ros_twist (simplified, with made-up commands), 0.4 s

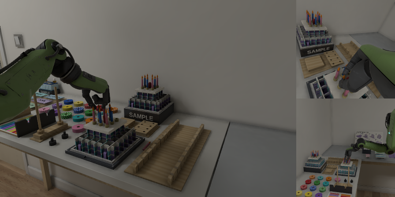R 432 -325 144, 29 14 -95, 58 -81 6, 5, tips 15 32 124, 15 61 125, 6 43 74, -10 40 66. Base. Camera -100 -729 367, 88 37 -29, 39 -92 0

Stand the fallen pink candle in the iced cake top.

twist: {linear: {x: 0.000, y: -0.002, z: 0.113}, angular: {x: 0.00, y: 0.00, z: 0.00}}
gripper: {position: 0.005}
thumb: {thumb_x: 0.000, thumb_y: 0.000, thumb_z: 0.000}
index: {index_x: 0.000, index_y: 0.000, index_z: 0.000}
middle: {middle_x: 0.000, middle_y: 0.000, middle_z: 0.000}
ring: {ring_x: 0.000, ring_y: 0.000, ring_z: 0.000}
cmd_vel: {linear: {x: 0.000, y: 0.000}, angular: {z: 0.000}}
